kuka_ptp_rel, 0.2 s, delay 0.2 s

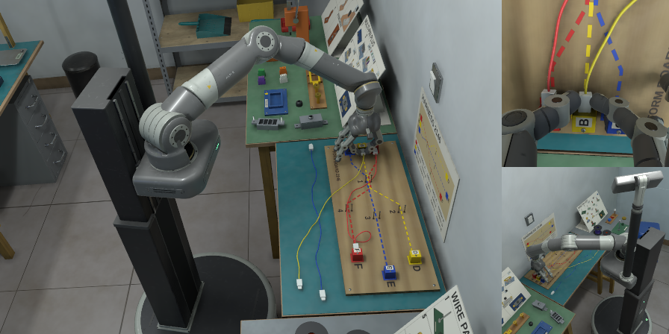R joints -57 72 -40 69 -116 -64 17, 612 389 845, 1 -2 -100, -98 -20 0, 9, tips 0 -18 175, 30 95 176, 0 15 176, -30 94 177. Torso joints 853. Base. Camera 620 -1050 2130, -22 70 -68, 97 20 -11

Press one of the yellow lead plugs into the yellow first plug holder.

GRIP(9.7)
SET_thumb({thumb_x 0.0, thumb_y -19.6, thumb_z 8.1})
SET_middle({middle_x 0.0, middle_y 27.8, middle_z 13.1})
